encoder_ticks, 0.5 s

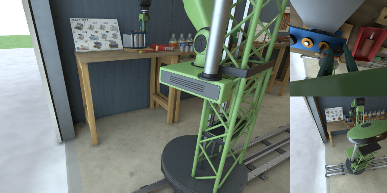R joints 17 37 92 0 51 -32, 863 -245 962, 0 0 -100, 25 -97 0, 28. Torso joints 560. Base. Camera -367 773 1018, 70 -59 -40, -64 -77 1
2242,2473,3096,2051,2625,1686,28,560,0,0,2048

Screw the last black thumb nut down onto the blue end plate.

2242,2472,3097,2052,2623,2205,0,561,0,0,2048
